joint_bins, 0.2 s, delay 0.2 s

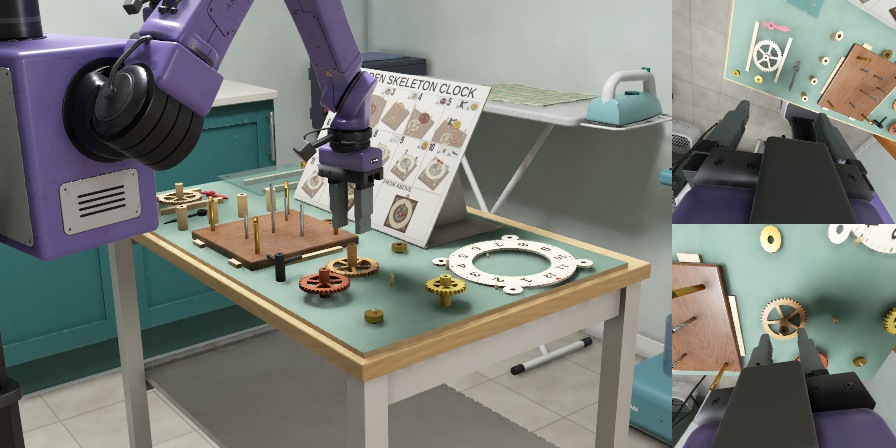R joints 144 0 11 108 2 -43 27, 480 -176 91, 0 0 -100, 3 -100 0, 38. L joints 151 46 37 95 -20 -104 61, 502 305 290, 0 0 -100, 0 -100 0, 94. Torso joints 754. Base. Camera -486 -1072 501, 69 66 -30, 69 -73 -2

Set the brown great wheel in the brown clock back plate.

124 127 127 127 127 132 127 95 128 128 128 128 128 128 128 255 128 128 128 128
